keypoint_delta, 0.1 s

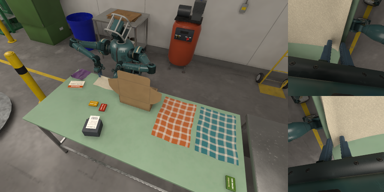R -456 1014 1226, 0 100 1, -36 1 -93, 20. L -210 1012 1132, 0 100 0, 36 0 93, 21. Base. Camera 1857, 2 74 68, 100 -2 0

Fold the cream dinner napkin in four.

R498474499507500520496500473 L500476500503500523493500478 B500500500
